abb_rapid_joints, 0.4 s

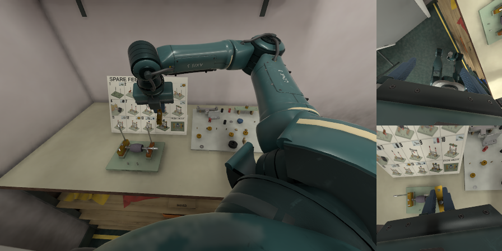R joints 115 51 -101 120 -100 96 101, 457 -242 1074, 39 -27 -88, -58 -82 -1, 17. L joints 136 50 -98 121 130 -98 72, 305 177 1165, 0 0 -100, 0 -100 0, 110. Torso joints 388. Base. Head -42 40. Camera 93 -57 1326, 57 -51 -64, -67 -74 0
T_ROB_R: MoveAbsJ [115.3,50.6,-100.8,119.6,-99.7,95.6,101.4], vmax, fine, tool0;
T_ROB_R: g_MoveTo 17.0;
T_ROB_L: MoveAbsJ [136.2,50.0,-97.7,121.3,129.7,-98.4,72.4], vmax, fine, tool0;
T_ROB_L: g_MoveTo 110.0;
Set_torso [388.1];
Set_base [0.0,0.0,0.0];
Set_head [-42.1,39.9];

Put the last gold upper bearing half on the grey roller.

T_ROB_R: MoveAbsJ [112.0,34.4,-102.1,110.8,-98.1,97.8,118.7], vmax, fine, tool0;
T_ROB_R: g_MoveTo 0.0;
T_ROB_L: MoveAbsJ [136.1,49.9,-97.8,121.5,129.6,-98.2,72.6], vmax, fine, tool0;
Set_torso [389.3];
Set_head [-42.0,40.0];
